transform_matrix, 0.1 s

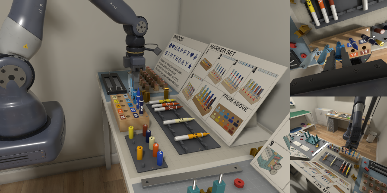R 449 129 133, 0 -1 -100, 0 -100 1, 16. Base. Camera 247 -653 441, 27 87 -41, 96 -29 2
matrix: 1.000 -0.001 -0.004 0.449 -0.001 -1.000 -0.006 0.129 -0.004 0.006 -1.000 0.133; gripper: 0.016
base: 0.000 0.000 0.000

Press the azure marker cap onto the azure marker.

matrix: 1.000 -0.001 -0.007 0.449 -0.001 -1.000 -0.007 0.128 -0.007 0.007 -1.000 0.131; gripper: 0.000
